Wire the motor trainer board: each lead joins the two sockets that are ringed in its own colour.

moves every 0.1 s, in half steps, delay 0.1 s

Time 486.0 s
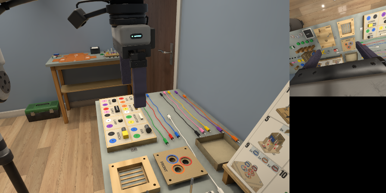C525 R493537336501600500471500596110e425506282

hold
B500501500
B501505500
B502510500
B504516500
B505520500
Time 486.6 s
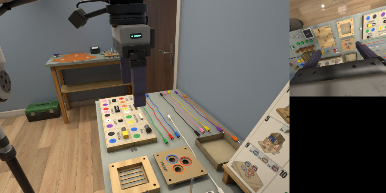C525 R493537338501600501471500596110e424506286

B506525500
B507529500
B508533500
B508536500
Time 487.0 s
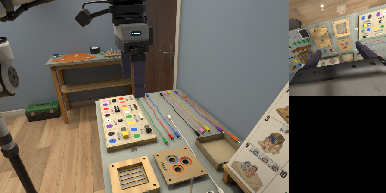C525 R492537349501600501471500596110e424506298

B509539500
B510542500
B510544500
B510545500
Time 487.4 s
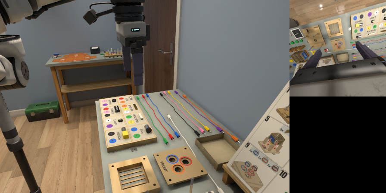C525 R491537366501600501471500596110e422506315

B510545500
B511545500
B511544500
B510543500
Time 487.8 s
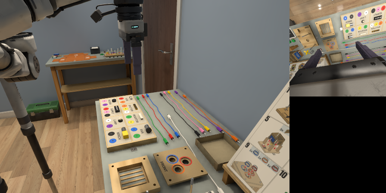C525 R489537385501600500471500596110e421506335

B509542500
B509539500
B509536500
B508533500
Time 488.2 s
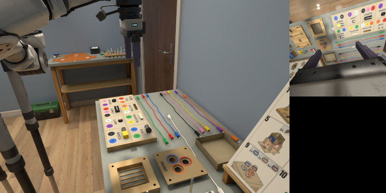C525 R488537403501600500471500596110e420506351

B507529500
B505525500
B504520500
B504515500
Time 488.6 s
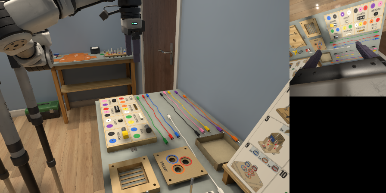C525 R487537415501600500471500596110e419506362

B503510500
hold
hold
hold
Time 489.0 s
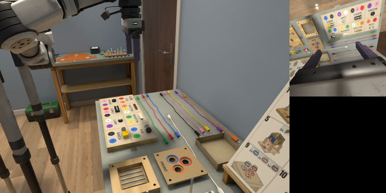C525 R487537419501600500471500596110e419506365

hold
hold
hold
hold
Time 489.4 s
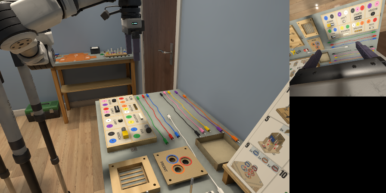C525 R487537418501600500471500596110e419506365

hold
E489501
E463504
E428508
E395512
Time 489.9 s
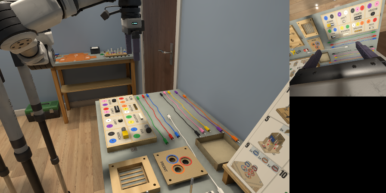C525 R487537418501600500471500596110e419506365

E373514
E366515
E376514
E402511
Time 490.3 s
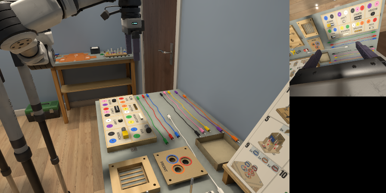C525 R487537418501600500471500596110e419506365

E439507
hold
hold
hold
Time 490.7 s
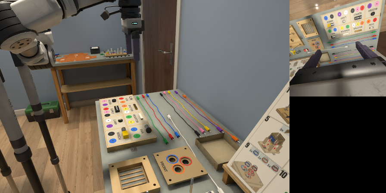C525 R487537418501600500471500596110e419506365

hold
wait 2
R500492506498506504460
R499486512496514510460
R499488524497522516460e535484524
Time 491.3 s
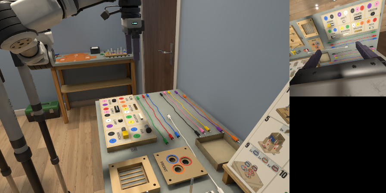C525 R487536419499600500473500596110e420504367

R500498534497526520500e543488528
R500514548497530522500e548488532
R499528558497530522500
R499544568497530522460
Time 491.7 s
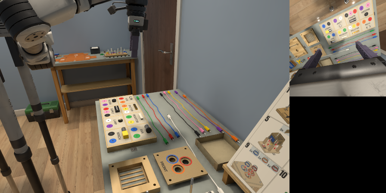C525 R487537427484599499493499600099e430502373

R499558576499530522460e557522529
R500570580501530522460e559538525
R498576578503528520466e553540524
R497578576505524518500e547536524
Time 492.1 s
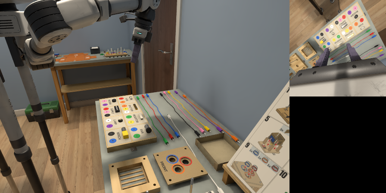C525 R487549442469595504514500599041e442508379

R497580574505522516500e545538524
R499582574505524516500e543544522
R499584574505524516500e541550522
R499584572507522514500e539552524
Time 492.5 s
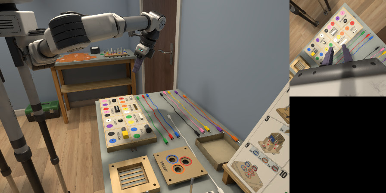C525 R486566458459590513531500595029e451517384

R499584570507522514500e535554522
R499584570507522514500e535556526
R499584572509524516500e531562525
R499584572511526516500e525566521
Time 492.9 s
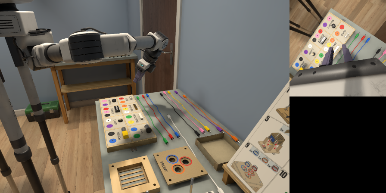C525 R486583473452584524546500589029e459528390

R499582572511528516500
R499578570513528515500
R499574566515530517500
R499564558515532517500
